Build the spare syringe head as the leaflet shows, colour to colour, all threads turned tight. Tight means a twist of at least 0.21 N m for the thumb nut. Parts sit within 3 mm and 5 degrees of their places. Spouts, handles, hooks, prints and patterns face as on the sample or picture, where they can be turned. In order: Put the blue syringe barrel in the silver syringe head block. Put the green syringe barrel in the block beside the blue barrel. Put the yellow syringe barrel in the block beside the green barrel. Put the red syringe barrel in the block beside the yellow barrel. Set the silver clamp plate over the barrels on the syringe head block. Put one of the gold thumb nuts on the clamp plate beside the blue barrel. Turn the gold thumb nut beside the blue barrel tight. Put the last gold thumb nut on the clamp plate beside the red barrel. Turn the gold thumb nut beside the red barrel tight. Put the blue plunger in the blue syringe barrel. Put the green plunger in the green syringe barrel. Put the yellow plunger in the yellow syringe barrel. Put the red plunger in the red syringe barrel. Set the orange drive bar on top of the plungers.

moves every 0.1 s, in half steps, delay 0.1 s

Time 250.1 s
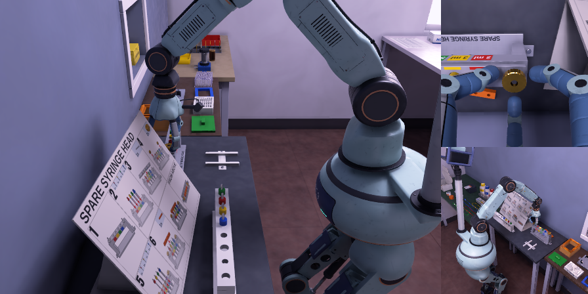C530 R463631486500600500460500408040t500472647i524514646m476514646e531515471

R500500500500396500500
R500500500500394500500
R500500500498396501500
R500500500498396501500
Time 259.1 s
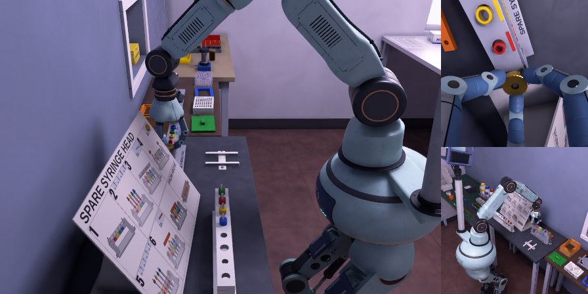C530 R463632486500600500558500418024t500481645i519508645m485512646e530516471

R501498502502580499500t500517491i475492486m519483486
R500500500500550500500t500519490i472492484m520480484
Rt500520489i470493483m520478483
Ri469495483m519477484
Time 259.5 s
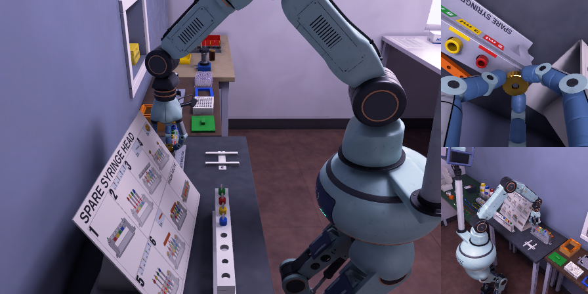C530 R463633486500600500508500400023t500481645i520505645m487514645e530516471

Rm518476484
R502498499500510500500i468496482
R502498499500548500500m518475483
R502498499500588500500
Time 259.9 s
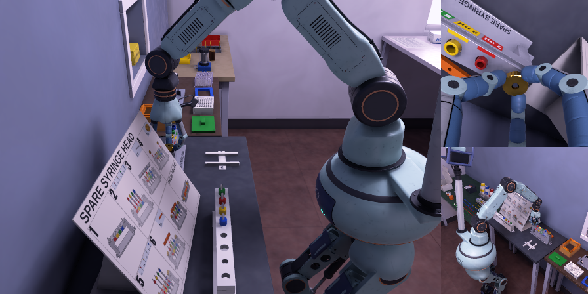C530 R463633486500600500505500400023t500481645i519506645m487513645e530516471

R500498500500606500500i468497483m517474483
R497498500500602500500t501520489i470500485m517471482
R496498501500566500500t501521489i470504486m515467482
Rt501520489i472508487m514464482
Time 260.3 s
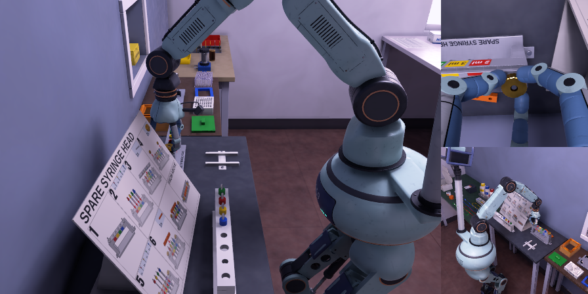C530 R464633486500600500440500420022t500481645i516500643m489518645e530516471

Rt501521489i475505488m513464482
hold
R493498508t501517491i482498491m511471487
Rt500506498i494500498m505490497
Rt500499500i500501500m499500500
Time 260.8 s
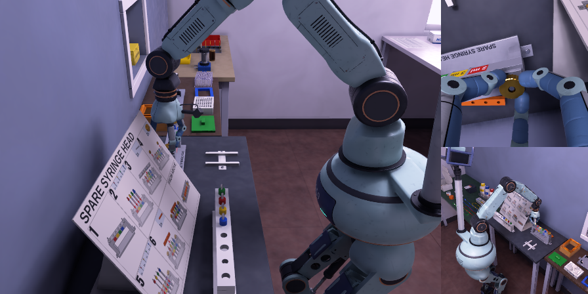C530 R464633485501600500432500427021t500481645i514506644m489518645e530516470

Rt500497500i502502500m497501500
Rt500496499i501503499m495501500
R495500504500502500500t500497500
Rt500499500i498502499
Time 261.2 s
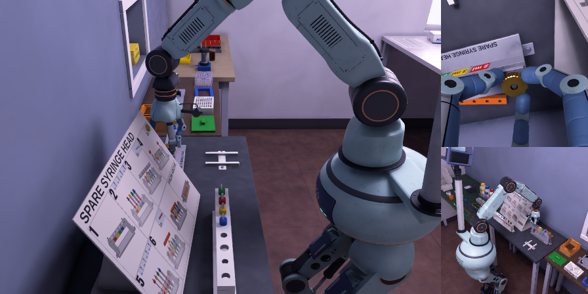C530 R463632486500600500432500427029t500477645i519507645m487519645e530516471

R498500501
Ri496502499
hold
Ri495501499
hold
Ri495500499
Rt500496501i500503500m495500501
R500498500t500495501i503505501m492498502
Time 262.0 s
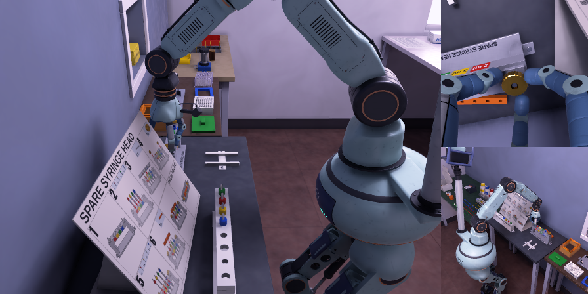C530 R463632486500600500431500428031t500476646i519510645m485520645e530516471

R500496500i505506501m492497501
Rt500497500i506503501m494497501
Ri504501501m496497500
Rt500499500i503500501
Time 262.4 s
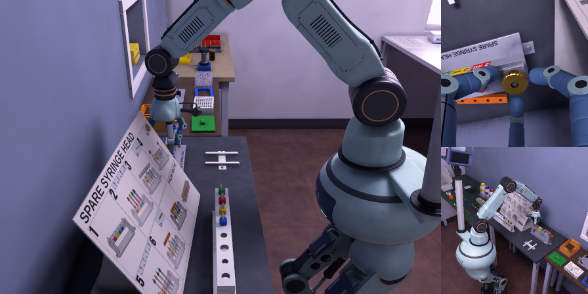C530 R463632486500600500431500428041t500471646i523515645m477517646e530515471

hold
Rt500505500i496497500m504497500
R500502500t500503500i498498500m502498500
R500504500t500511497i487492495m513492495
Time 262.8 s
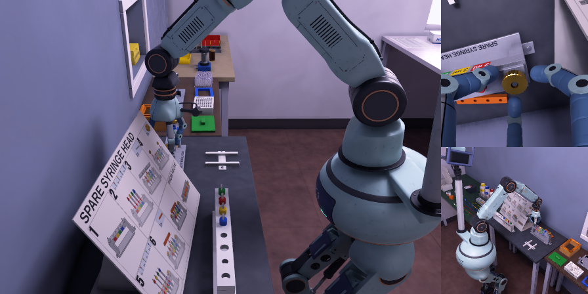C530 R463632486500600500431500428039t500473646i524514646m476514646e530515471

Rt500504500i497498500m503498500
Rt500503501i498499501m502499501
R500500500500502500500t500501500i497498500m503499500
Rt500512494i483490491m516491491
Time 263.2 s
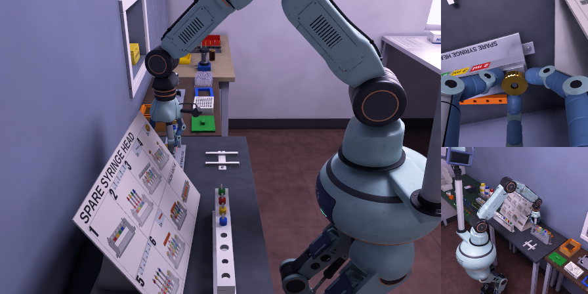C530 R463632486500600500431500428029t500478646i520511646m481511646e530516471

R500500500500504500500t500522487i473484481m527484481
R500500500500508500500t500523487i471483479m528484480
R500498500500522500500i473484480
R500498500500538500500t500521488i473484481
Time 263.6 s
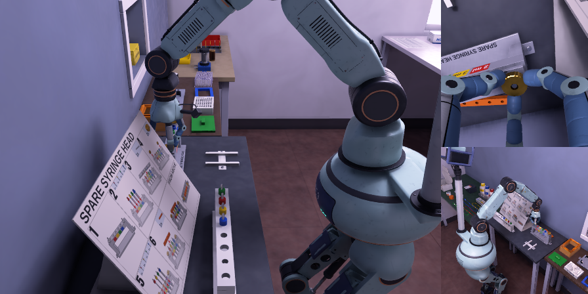C530 R463633486500600500427500432023t500480644i517510644m483510644e530516471

R500498500500546500500
R502498499500544500500i471487481m524482482
R502498499500526500500
Ri468491480m521479482
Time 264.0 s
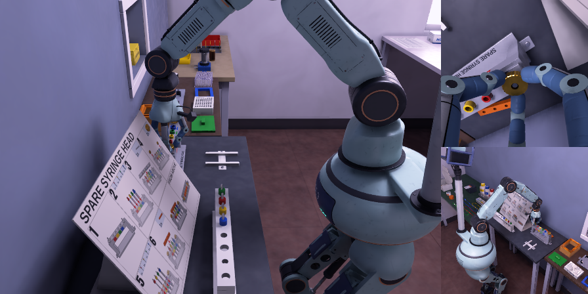C530 R463633486500600500410500457023t500481644i519505644m487513644e530516471

R502498499500502500500
Ri468492480m520477482
R502498499500506500500
R502498499500534500500i467493480m520476482
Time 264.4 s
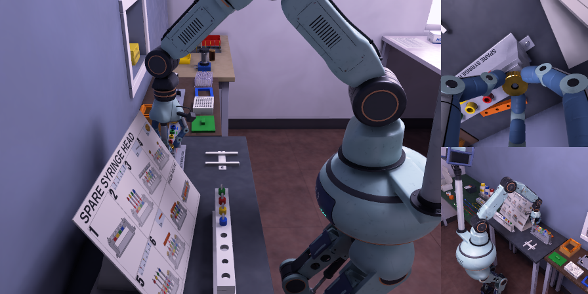C530 R463633486500600500409500459023t500481644i519506644m487513644e530516471

R502498499500558500500
R502498499500546500500i467495480m519474482
Ri468498482m519471481
Ri469500482m518469480
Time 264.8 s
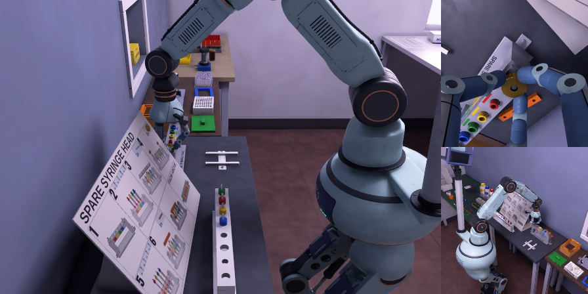C530 R463633485500600500401500486022t500481644i517502643m487516644e530516471

hold
Rt501516492i475498487m516475485
Rt500505498i492499497m506493497
Rt500499500i501501500m499500500
R500498503t500497500i502502500m497501500
Rt500495500i503503500m495501500
Rt500492501i506508501m491501501
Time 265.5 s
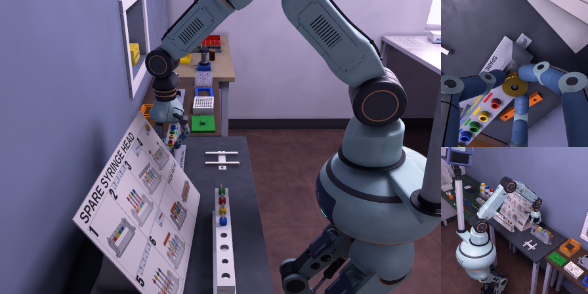C530 R463632486500600500401500487027t500479644i521503644m487518644e530516471

Rt500494502i506512502m490498502
Rt500496502i504510502
Rt500498501i501505501
Rm498499501
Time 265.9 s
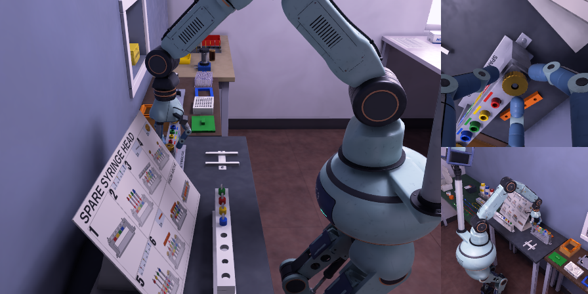C530 R463632486500600500401500487042t500472646i526513646m477516646e530516471

Rt500499500
Rm499499500
hold
R500498500t500504500i496499500m504497500
R500490500
R500482500t500504500i497498500
R500472500t500504500i497498500m504497500
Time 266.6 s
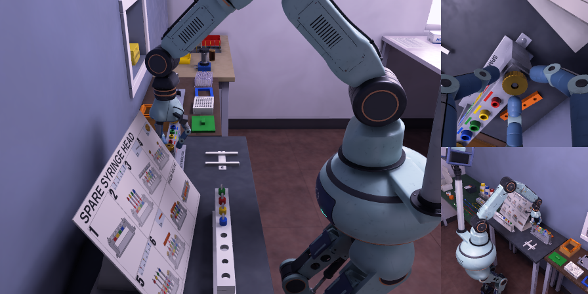C530 R463632486500600500401500487038t500473646i524514646m477514647e530515471

R500464500501498502500t500504500i497498500m503498500
R503454498501492507500t500501500i499500500m500499500
R508448494503486513500t500506498i492496497m508495496
R517444483506482521500t500501500i498499500m501500500
